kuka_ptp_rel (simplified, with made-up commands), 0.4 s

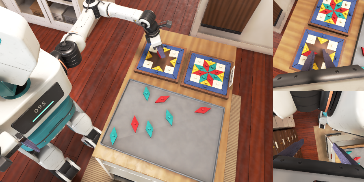R joints 123 51 -70 135 -41 104 -85, 213 -181 226, 0 0 -100, 0 100 0, 128. L joints 94 115 -84 111 -102 82 38, 303 633 80, 28 25 -93, 66 -75 0, 36. Torso joints 313. Base. Camera 599 -66 936, -28 42 -86, 83 56 1

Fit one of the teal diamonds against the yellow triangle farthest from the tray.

L: PTP_REL {A1 -2.37, A2 -10.78, A3 2.85, A4 5.59, A5 -1.78, A6 4.21, A7 15.37}
